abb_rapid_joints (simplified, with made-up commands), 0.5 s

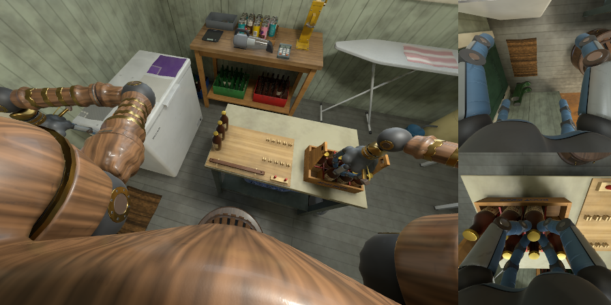R joints 81 98 -123 122 77 -57 2, 476 -479 167, 2 -1 -100, 76 65 1, 25, tips 0 -22 178, 20 1 178, -1 22 179, -25 0 179. L joints 19 69 85 97 -70 -97 13, 334 810 236, -1 0 -100, 61 -80 0, 195, tips 0 110 179, 110 0 179, 0 -110 179, -110 0 179. Torso joints 458. Base. Camera 98 12 883, 45 9 -89, 19 -98 0
T_ROB_R: MoveAbsJ [81.2,98.3,-123.1,122.2,77.2,-57.1,1.8], v10, fine, tool0;
T_ROB_R: g_MoveTo 24.6;
T_ROB_R: Set_thumb [0.0,-22.0,178.4];
T_ROB_R: Set_index [19.5,0.5,177.8];
T_ROB_R: Set_middle [-1.0,22.2,178.9];
T_ROB_R: Set_ring [-24.6,0.1,178.8];
T_ROB_L: MoveAbsJ [19.4,69.3,84.7,96.8,-70.1,-97.4,13.4], v10, fine, tool0;
T_ROB_L: g_MoveTo 195.4;
T_ROB_L: Set_thumb [0.0,109.8,178.8];
T_ROB_L: Set_index [109.8,0.0,178.8];
T_ROB_L: Set_middle [0.0,-109.7,178.8];
T_ROB_L: Set_ring [-109.8,0.0,178.8];
Set_torso [458.1];
Set_base [0.0,0.0,0.0];

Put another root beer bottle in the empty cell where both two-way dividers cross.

T_ROB_R: MoveAbsJ [81.2,98.3,-123.1,122.3,77.2,-57.1,1.7], v10, fine, tool0;
T_ROB_R: g_MoveTo 42.0;
T_ROB_R: Set_thumb [0.0,-30.9,178.5];
T_ROB_R: Set_index [31.4,0.3,179.2];
T_ROB_R: Set_middle [0.0,30.6,178.5];
T_ROB_R: Set_ring [-30.8,0.1,179.2];
T_ROB_L: MoveAbsJ [19.4,69.3,84.6,96.8,-70.1,-97.4,13.4], v10, fine, tool0;
Set_base [0.2,-0.2,0.0];
